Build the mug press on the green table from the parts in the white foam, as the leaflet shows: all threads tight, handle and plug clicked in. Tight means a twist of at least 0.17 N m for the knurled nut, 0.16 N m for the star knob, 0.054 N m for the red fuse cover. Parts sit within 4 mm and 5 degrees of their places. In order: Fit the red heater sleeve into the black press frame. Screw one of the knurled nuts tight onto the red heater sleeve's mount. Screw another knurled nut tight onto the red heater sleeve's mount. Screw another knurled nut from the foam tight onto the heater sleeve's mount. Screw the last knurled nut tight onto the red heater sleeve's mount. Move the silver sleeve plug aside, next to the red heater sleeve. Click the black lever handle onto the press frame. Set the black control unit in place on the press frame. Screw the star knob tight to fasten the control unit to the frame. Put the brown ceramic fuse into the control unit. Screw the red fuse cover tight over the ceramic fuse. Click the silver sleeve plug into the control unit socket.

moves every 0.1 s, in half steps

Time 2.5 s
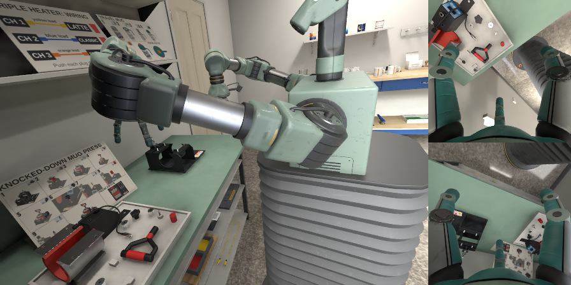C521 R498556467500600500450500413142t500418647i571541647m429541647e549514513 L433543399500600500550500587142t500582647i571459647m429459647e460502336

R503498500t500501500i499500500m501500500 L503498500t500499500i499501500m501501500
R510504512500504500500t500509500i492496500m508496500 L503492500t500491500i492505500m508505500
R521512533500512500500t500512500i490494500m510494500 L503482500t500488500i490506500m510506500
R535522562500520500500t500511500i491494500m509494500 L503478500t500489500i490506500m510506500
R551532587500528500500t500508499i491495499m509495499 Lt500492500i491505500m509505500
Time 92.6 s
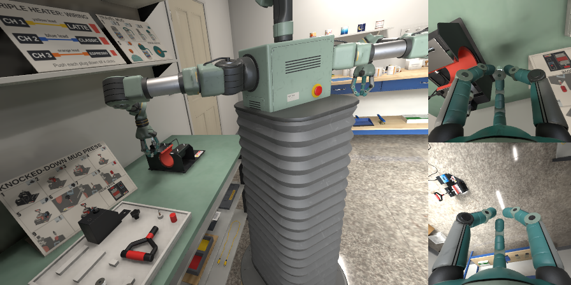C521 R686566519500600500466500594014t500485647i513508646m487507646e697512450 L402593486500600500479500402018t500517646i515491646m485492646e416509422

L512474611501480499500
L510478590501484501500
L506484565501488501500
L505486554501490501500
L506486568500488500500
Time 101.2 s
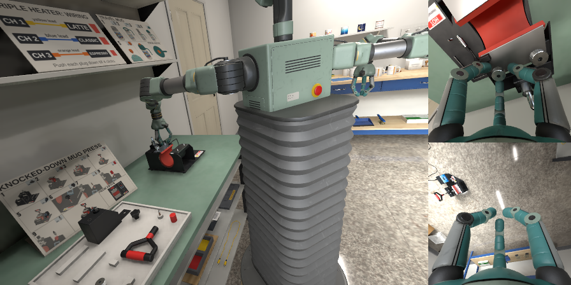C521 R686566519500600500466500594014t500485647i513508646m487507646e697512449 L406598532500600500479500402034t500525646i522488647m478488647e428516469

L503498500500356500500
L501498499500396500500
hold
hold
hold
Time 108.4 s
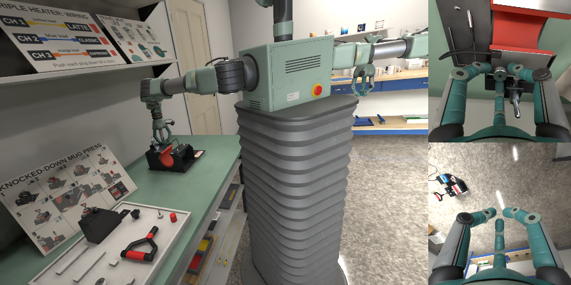C521 R686566519500600500466500594014t500485647i513508646m487507646e697512450 L406599532500600500524500403034t500525647i521487646m479488646e428517469

hold
hold
hold
L501498499500502500500t500491500i494504500m507504500
L501498499500512500500t500488500i490506500m510506500
L500498497500552500500i490506500m510506500
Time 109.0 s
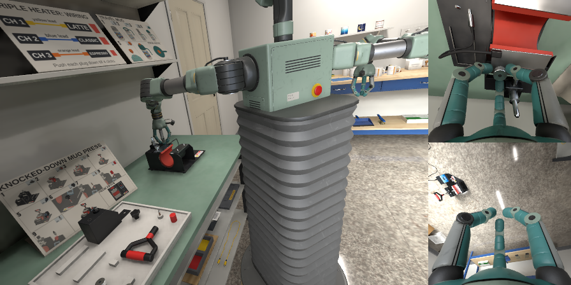C521 R686566519500600500466500594014t500485647i513508646m487507646e697512449 L406599532500600499524499403023t500519647i518490647m483490647e428516469

L500498497503596500500t500498498i498501498m502501498
L500500497503630500500t500494495i493505494m508504494
L499500499500644500500t500488492i487509490m514507490
L500498497500648500500m515507491
L501494499500650500500
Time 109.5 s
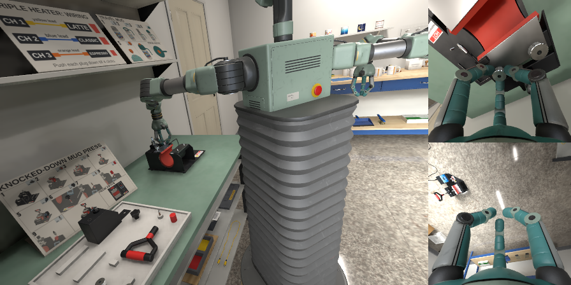C521 R686566519500600500466500594014t500485647i513508646m487507646e697512450 L406599532500600500443500418018t500517645i515491645m485492645e428516469

L501494499501650501500
L501494499501648501500
L500494497500648500500m514506493
L499494499500650500500
L499496499499650499500i490509493m516503492
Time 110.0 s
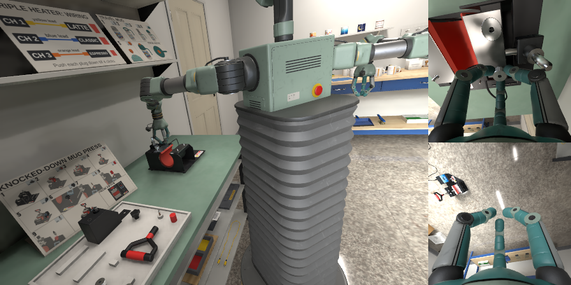C521 R687566519500600500466500594014t500485647i513508646m487507646e697512449 L406599532499600500401499512018t500517646i514490645m484493645e428516469

L500496497500650497500
L500494497501650499500
L500494497500650500500t500490495i487510492
L500494497501650501500
L498494496501650501500
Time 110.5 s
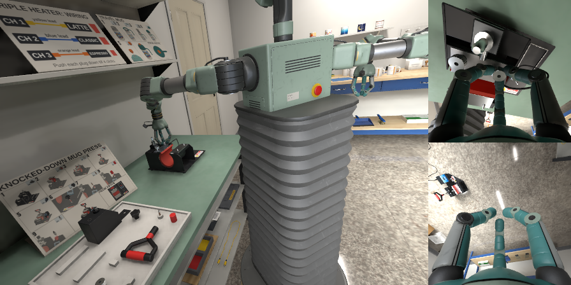C521 R687566519500600500466500594014t500485647i513508646m487507646e697512449 L406599532500600500464500593018t500517645i515491645m485491645e428515470

L498494496500650500500
L498494496500650500500
L497494497500648500500
L497494497500650500500
L499494499501650499500
